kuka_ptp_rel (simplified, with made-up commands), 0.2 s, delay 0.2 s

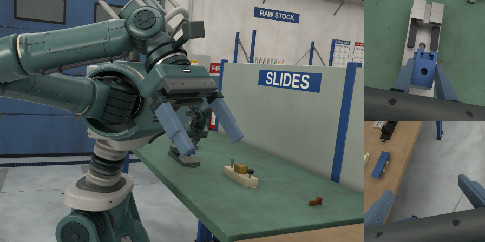R joints 73 125 -48 128 -93 72 44, 304 -534 351, 58 -35 -73, -54 -84 -3, 110. L joints 34 115 -72 128 -119 77 146, 160 571 87, -26 51 -82, 89 45 0, 34. Torso joints 440. Base. Camera 324 -1031 451, -13 98 -15, 99 14 7

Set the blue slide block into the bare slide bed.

L: PTP_REL {A1 0.00, A2 0.03, A3 -0.16, A4 -0.07, A5 0.05, A6 -0.22, A7 0.12}
L: GRIP(0.0)
